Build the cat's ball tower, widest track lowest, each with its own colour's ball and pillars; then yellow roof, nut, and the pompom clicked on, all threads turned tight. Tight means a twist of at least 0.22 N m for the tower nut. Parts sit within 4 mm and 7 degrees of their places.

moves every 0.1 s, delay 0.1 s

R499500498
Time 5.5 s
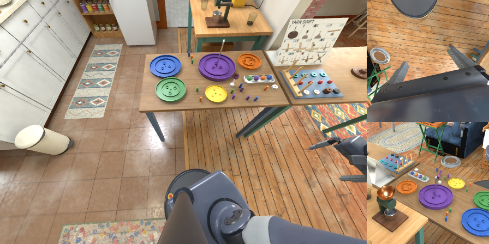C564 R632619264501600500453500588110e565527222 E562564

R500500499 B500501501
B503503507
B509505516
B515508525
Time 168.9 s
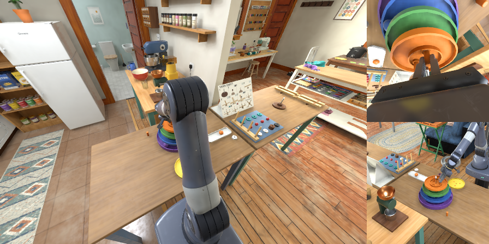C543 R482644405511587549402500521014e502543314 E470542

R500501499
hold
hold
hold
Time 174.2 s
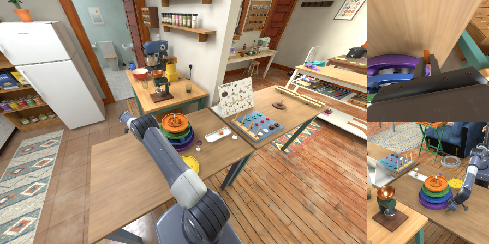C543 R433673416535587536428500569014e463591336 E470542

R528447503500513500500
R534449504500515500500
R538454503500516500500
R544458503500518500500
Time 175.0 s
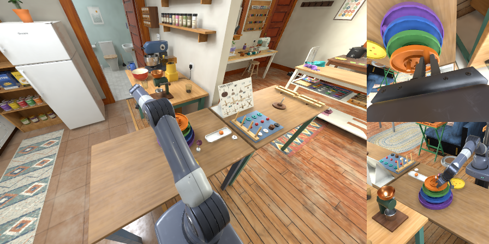C543 R466637418547587516468500595014e480572337 E470542

R548502500500514499500
R534509500500509499500
R519511500500504500500
R508507499
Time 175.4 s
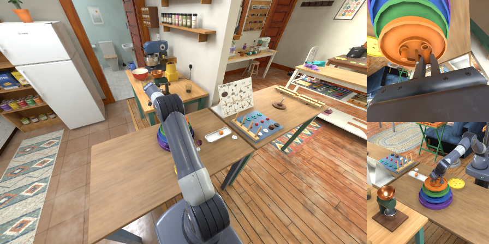C543 R483638419549587507486500599014e488569339 E470542

R503502499
R501499499500500500500
hold
R500500499
R499502499
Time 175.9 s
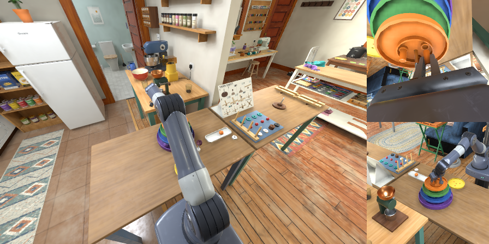C543 R485639419549587507486500599014e489569340 E470542

R498504499
R499505499
R500506499
R501506499
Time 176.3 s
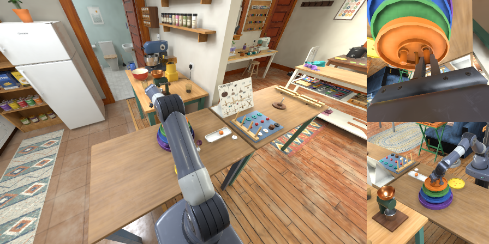C543 R484641418549587507486500599014e489570340 E470542

R501506499
R501505499
R501504500
hold
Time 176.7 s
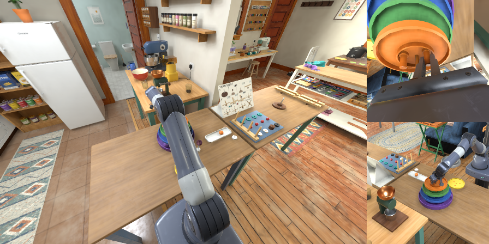C543 R484644418549587507486500599014e489570340 E470542

hold
hold
R501500499500500500512
hold
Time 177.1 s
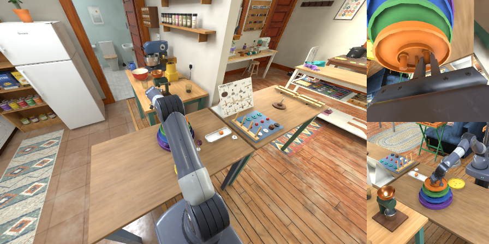C543 R484645419549587507486500599014e489571341 E470542

hold
hold
hold
hold
R497490499
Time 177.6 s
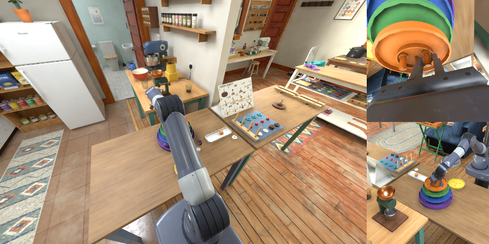C543 R484645418550587507486500599026e489571341 E470542

R493482498
R493479500500499500500
R498481502500497501500
R512487508500491502500
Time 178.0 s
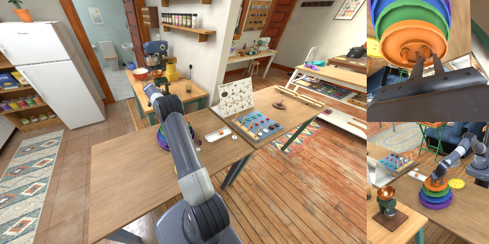C543 R482638419549587507485500599026e488570340 E470542

R527493513500485502500
R542501516499479503500
R551507516499474503519
R555511513499473503500
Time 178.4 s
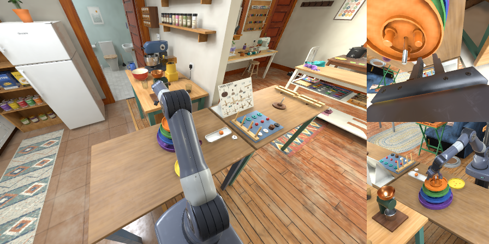C543 R495637424543589518461500592026e495564338 E470542

R555514508499474502500
R556516504499474502500
R555517501500474501500
R554518498501475501500
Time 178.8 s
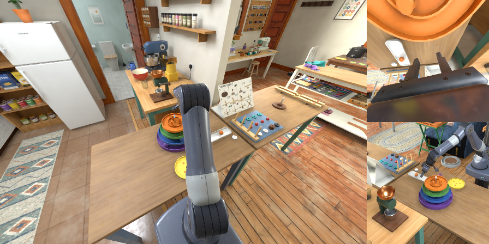C543 R518643428530590531428500570045e509556334 E470542

R555520496500476500500
R553521494501477500500
R552522492501477500500
R552523489501477499500
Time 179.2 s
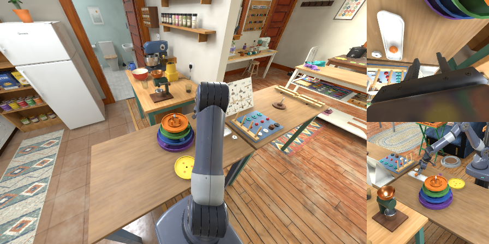C543 R542653426517590541408499540045e523554332 E470542

R552524487502478499500
R549525486503479499500
R548526485503479499500
R543526485503481499500
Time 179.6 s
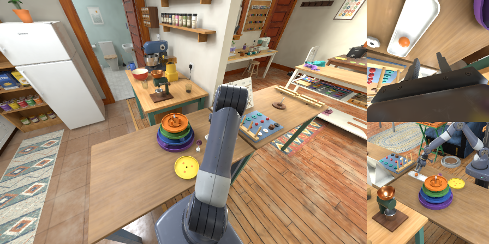C543 R564664421504588547400500509045e538557333 E470542

R537525486503484500500
R526522490502488500500
R514516495501493500500
R505507498
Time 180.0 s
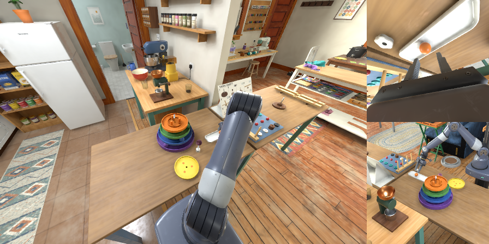C543 R578674416494587549401499488045e552564334 E470542

R501502499500499499500
hold
hold
R499499499
hold
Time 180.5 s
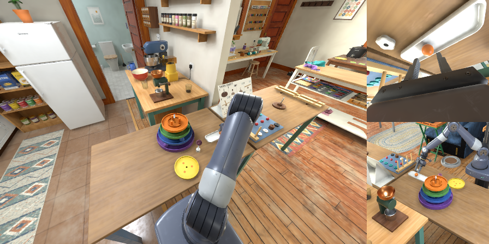C543 R579675416494587549401500487045e553565335 E470542

R498499499
R498499499
hold
hold
R499505501
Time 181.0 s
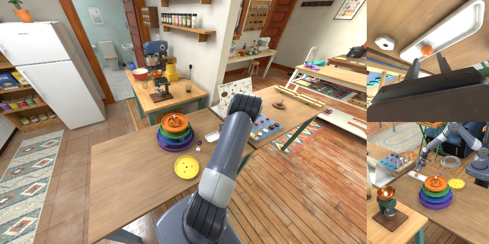C543 R578675416494587549401500487045e553565335 E470542

R499511502
R499517504
R499518504
R498515503
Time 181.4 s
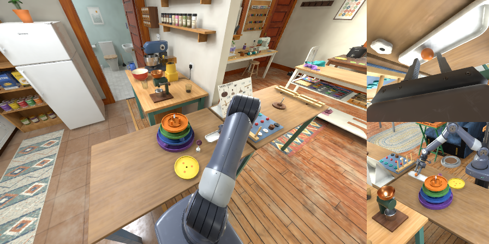C543 R578681417494587549401500487045e554568337 E470542

R499510502
R500505501
hold
hold
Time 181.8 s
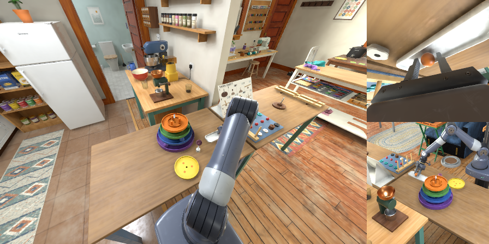C543 R578685419493587549401500487045e555572340 E470542

R499498499500500500485
R499499499
hold
hold
hold
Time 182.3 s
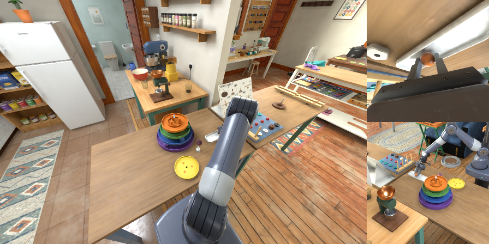C543 R577685419493587549401500487034e555572340 E470542

hold
R500500499500500500495
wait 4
R499491499
R496481498500499500500
R484471495500497500500
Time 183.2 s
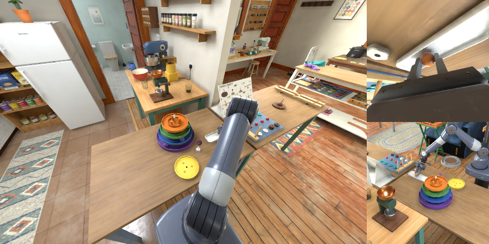C543 R577684418493587549401500487034e554571339 E470542

R471466491500494500500
R460465487500492500500
R453465484500491500500
R449466483500490500500
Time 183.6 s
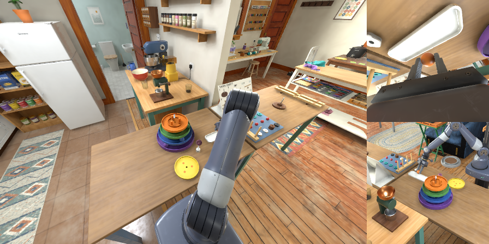C543 R566670415490587549402500479034e547560332 E470542

R447467483500490501500
R447469483500490501500
R447470484500490501500
R445471484500489500500
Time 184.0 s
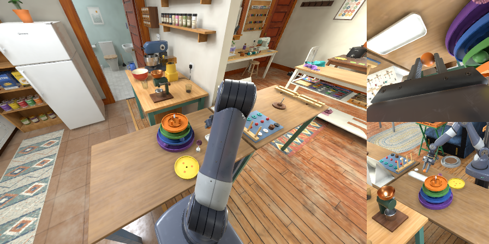C543 R544656408483587547406500465034e535548322 E470542

R444473484500489500500
R444475484500489501500
R444477485499489501500
R446482488500490500500
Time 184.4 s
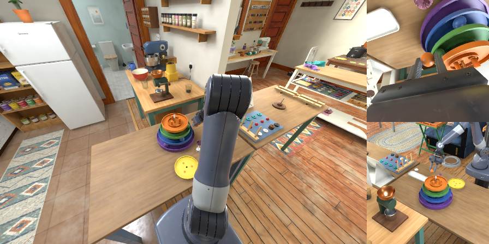C543 R520645401476587544413500451034e525540311 E470542

R450488491500491500500
R464498495500493501500
R479505500500496501500
R490505501
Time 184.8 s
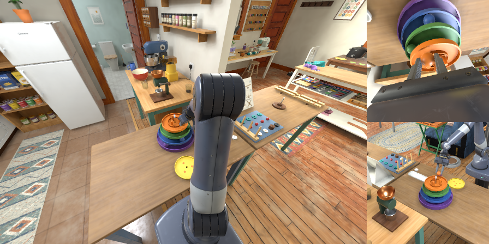C543 R500640397470587540420500440034e519538307 E470542

hold
hold
hold
hold
hold
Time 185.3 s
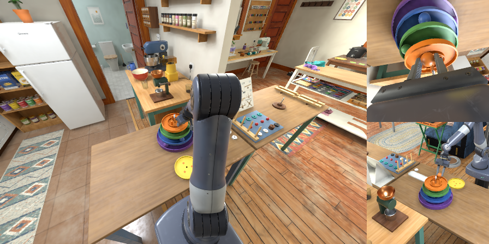C543 R497641397469587540421500439034e518538308 E470542

R501501500
R502501500
hold
hold
hold
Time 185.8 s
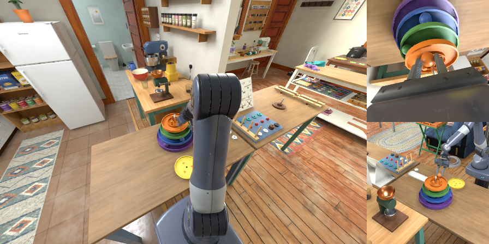C543 R497641397469587540421500439034e518539308 E470542

R499505500
R498510500
R499511500
R500508499
R501505499
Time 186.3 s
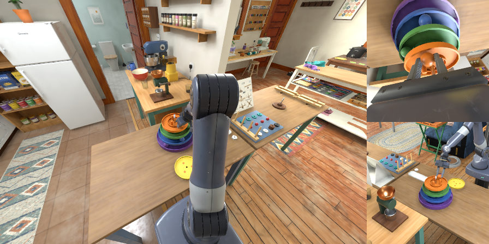C543 R497645397469587539421500439034e518540310 E470542

R500503500
R500501500
hold
hold
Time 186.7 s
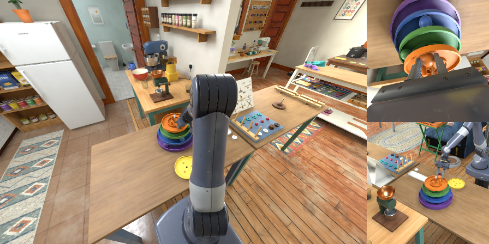C543 R497646398469587540421500439034e518540311 E470542

R500500499500500500510
hold
hold
R501499500
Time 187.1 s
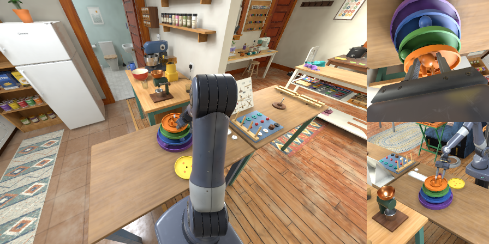C543 R497647397469587540421500439044e518540311 E470542

hold
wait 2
R502492496
R505485493
R507489490499500499500
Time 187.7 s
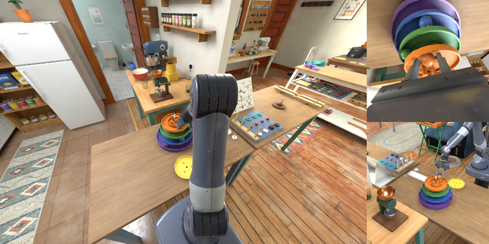C543 R497645397469587539421500439044e518540310 E470542

R509500487497501498500
R515513478494503496500
R523523467491504493478
R528531459488505491500
